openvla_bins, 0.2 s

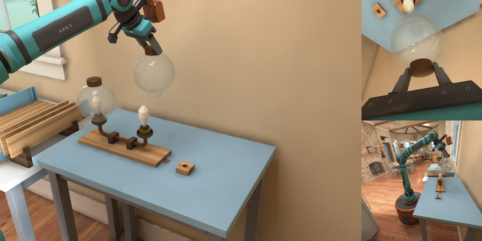R -97 -245 1167, 43 52 74, -71 -31 63, 55. Base. Camera 698, -1 -90 -44

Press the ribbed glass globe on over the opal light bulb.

111 138 111 128 129 128 103 128 128 128
